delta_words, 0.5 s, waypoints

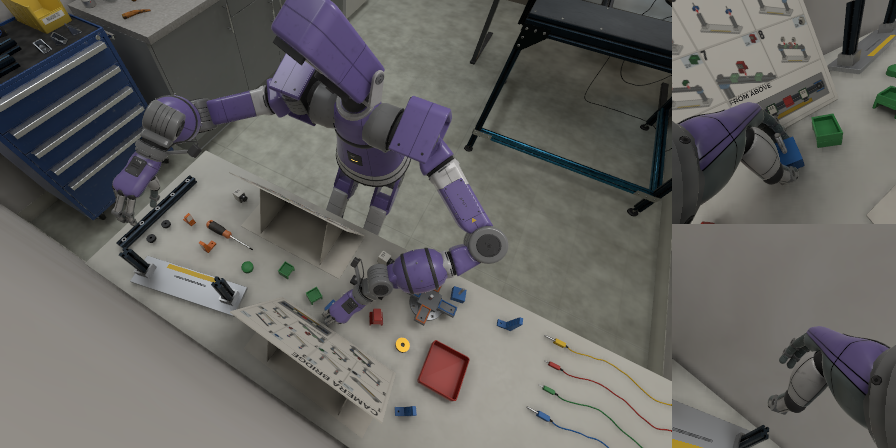R -458 664 437, -29 93 -21, -37 -31 -88, 53, tips 15 13 124, 24 81 125, 6 81 125, -10 40 66. L 0 1045 318, -23 95 21, 68 1 73, 39, tips 15 -20 125, 24 -73 126, 7 -74 125, -10 -40 66. Base. Camera 1063, 1 85 52, 100 -1 0

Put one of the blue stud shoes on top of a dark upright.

R right 0 open 1t500500500i500500500m500500500r500500500 L right 1 away 1 tipaway 0 close 19t503470491i498516496m499513495r500500495 B500500500
